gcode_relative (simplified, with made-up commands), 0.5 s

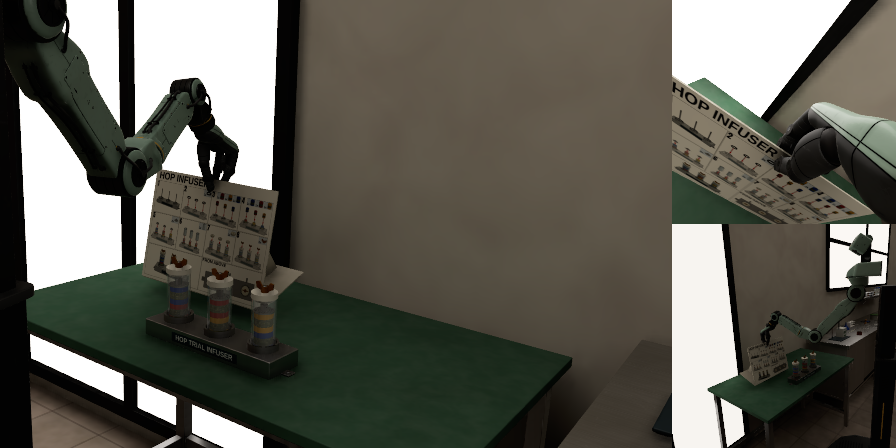R 776 1 323, -5 1 -100, 95 -30 -5, 0, tips 19 47 148, 30 63 150, 7 64 149, -14 51 67. Base. Camera -897 -817 660, 94 27 -23, 29 -96 5

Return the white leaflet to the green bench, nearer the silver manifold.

G91 G1 X1.1 Y3.2 Z-11.3 A0.0 B0.0 C0.4 S0.0
